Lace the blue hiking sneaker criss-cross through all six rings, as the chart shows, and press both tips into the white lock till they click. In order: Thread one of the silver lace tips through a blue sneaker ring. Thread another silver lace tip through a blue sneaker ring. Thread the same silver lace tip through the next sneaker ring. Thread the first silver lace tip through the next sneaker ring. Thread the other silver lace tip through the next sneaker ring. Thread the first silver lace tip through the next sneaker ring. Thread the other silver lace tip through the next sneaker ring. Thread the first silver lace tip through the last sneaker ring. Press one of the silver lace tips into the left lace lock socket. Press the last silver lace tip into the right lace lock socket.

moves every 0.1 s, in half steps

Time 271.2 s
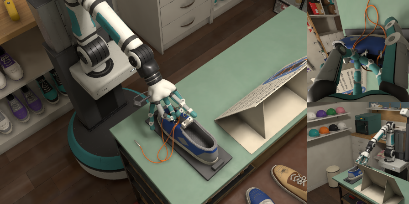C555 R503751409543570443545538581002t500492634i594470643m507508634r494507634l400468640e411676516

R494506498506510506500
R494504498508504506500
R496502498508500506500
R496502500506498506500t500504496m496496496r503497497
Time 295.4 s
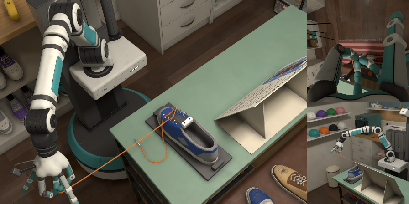C555 R409745341499587451537546581004t500491632i602467639m507508633r494508633l399467639e413684474

hold
hold
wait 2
R518486499498500498500
R540474494496500494500
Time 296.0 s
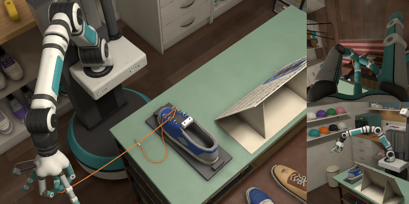C555 R409745341499587450537546581004t500491632i602467639m507508633r494508633l399467639e413684474

R567456484491500490500
R591444477487502487500
R607434476485502487500
R611432476485500485500
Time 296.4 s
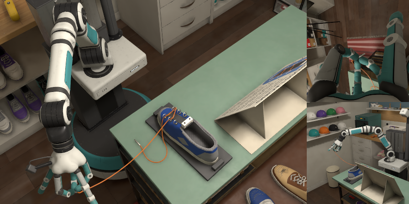C555 R426735337505583444541549577004t500491632i602467639m507508633r494508633l399467639e417684473

R611432474487500483500
R609432474487500483500
R611434478487500485500
R611436484487500483500
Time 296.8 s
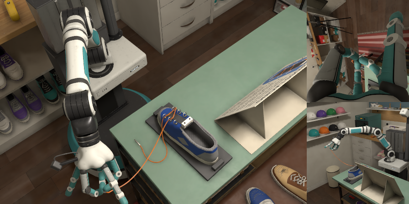C555 R451720331514576436548551572004t500491632i602467639m507508633r494508633l399467639e424687469

R614446500491498480500
R619458516493498478500
R622464528497498478500
R622468534499498478500
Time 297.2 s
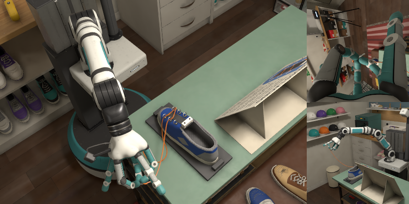C555 R478709331525569432555548569004t500491632i602467639m507508633r494508633l399467639e431689467

R622470536499498478500
R622472538501498478500
R614480534503498480500
R598498529505500482500
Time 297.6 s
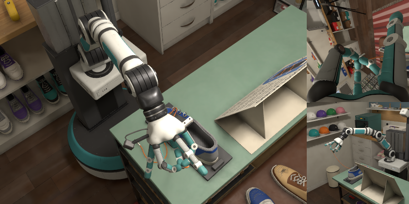C555 R509703340537564433561537570004t500491632i602467639m507508633r494508633l399467639e439692467

R565532521509502487500
R533564514514506493500
R510586507518508497500
R500592506518508499500
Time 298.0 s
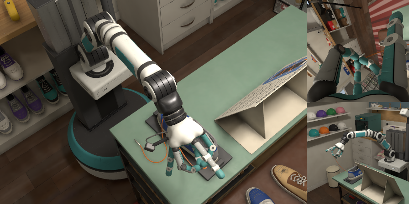C555 R519715343538569438567526570004t500491632i602467639m507508633r494508633l399467639e442693467

R496598506520508499500
R494600506520508501500
R482598507522506507500
R472592507525506513500
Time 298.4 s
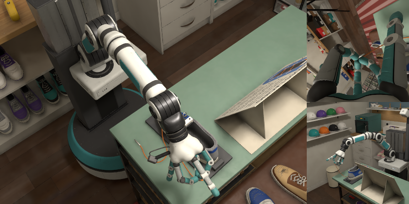C555 R518738345534578448570516569004t500491632i602467639m507508633r494508633l399467639e443695464

R462584508527506515500
R456582510529504517500
R455580512529502519500
R457576516529502519500
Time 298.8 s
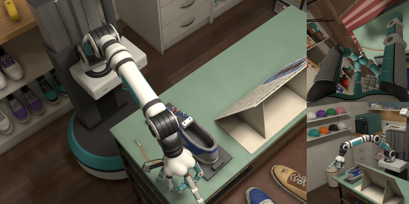C555 R510755347523590462571511570004t500491632i602467639m507508633r494508633l399467639e445701458

R455564528527500517500
R452552543527498517500
R451540553527498517500
R451536559525496517500
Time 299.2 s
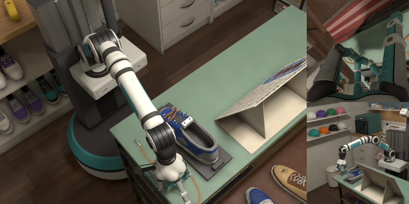C555 R500769355511598482570505571004t500491632i602467639m507508633r494508633l399467639e444702456

R455530556523496515500
R459528550521496511500
R468524538514498507500
R477516525508500504500
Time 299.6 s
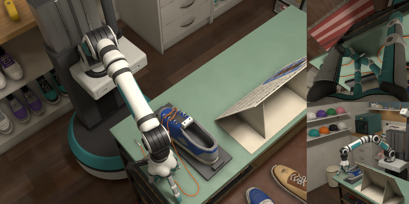C555 R489777367502600499568500574004t500491632i602467639m507508633r494508633l399467639e442700458

R487510515
R492506508
hold
hold
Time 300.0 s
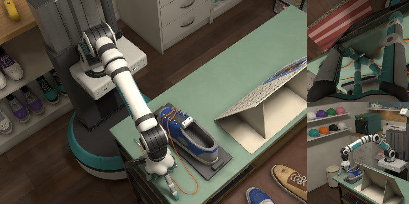C555 R488779369501600500567499574004t500491632i602467639m507508633r494508633l397467638e441698459

hold
Rt500501500m499499499r501498499l499500500
Rt500500499m500499500r500499500
Rt500499500m500501500r500501500
Rt500499500m501501500r500501500l499499499
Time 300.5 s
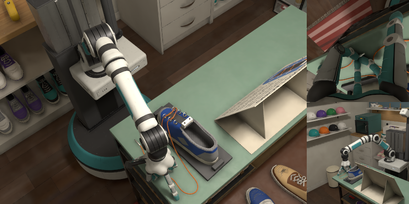C555 R488779369501600500568499574005t500490632i602467639m507508633r493508634l396466637e441699459

Rt500498500r499502499l497499498
Rm501502500
Rt500495500i501500499m502504500r497504500l502501502
Rt500495500i502499499m502505500r497505500l499500499
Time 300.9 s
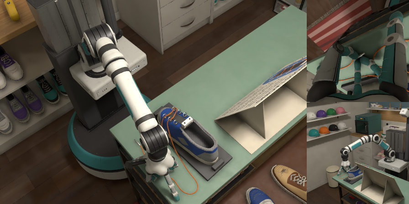C555 R488779369501600500568499574012t500486632i602467638m509511633r491511633l394466635e441699459

Ri508498493l496499497
Rt500498500i508497493l498499498
Ri508498493l495498496
Ri507498493m500500499
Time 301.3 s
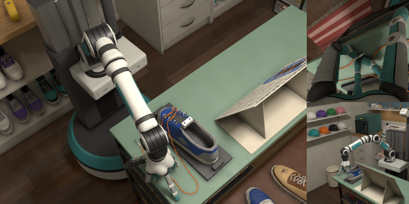C555 R488779369501600500568499574018t500483632i608465633m510514633r489514633l393465634e441699459

R498494500i506498494
R496484502500502500500i504499496r501500499l496499496
R486470507498514500500i502499498
R473452511498534498500l496499496
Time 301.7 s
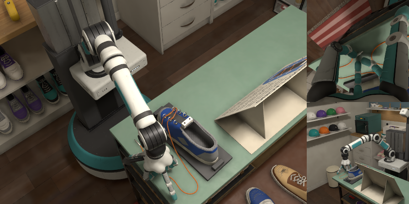C555 R486775370501600499573500568018t500483632i609465633m510514632r490514632l392465633e440697460

R459440516498554494500l496499496
R447440521496568492500i504499496l494498494
R445448525498578494500l496498496
R451462529500584494500
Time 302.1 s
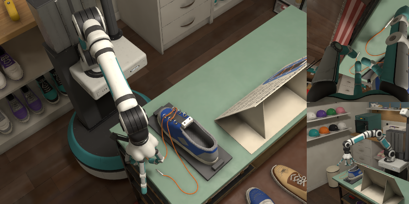C555 R475763375505600495598496520018t500483632i609465633m510514632r490514632l390464632e433689469

R460478530502588494500l496499496
R466490532504592494500
R468496534504598494500
R468498536506602494500
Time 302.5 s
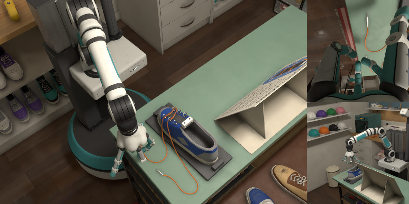C555 R468761382506600493586492449018t500483632i609465633m510514632r490514632l390465632e427683479

R468498536506602494500l496498496
R470498534506598494500
R472500534506596494500
R474502533506596494500l499500499
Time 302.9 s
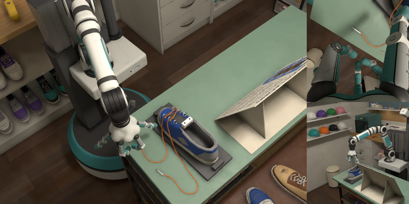C555 R461761389506600493527492404018t500483632i609465633m510514632r490514632l387463629e424680487

R478506531506596494500
R484512531506594494500
R490520533506594494500l498499498
R494524532506596494500
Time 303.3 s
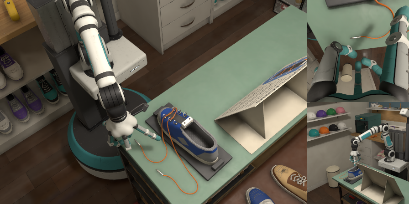C555 R459765396505600493455496411018t500483632i609465633m510514632r490514632l388464630e421678493

R495520528506582496500l498499498
R497514518504558496500
R497508510502532498500
R498502504500512500500
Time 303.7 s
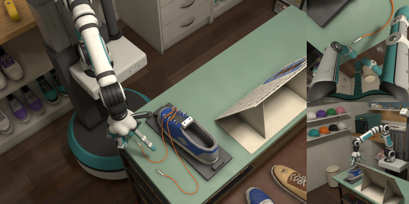C555 R458768400505600493425499434018t500483632i609465633m510514632r490514632l387463629e420677495

R498498502
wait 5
R498500500
hold
hold
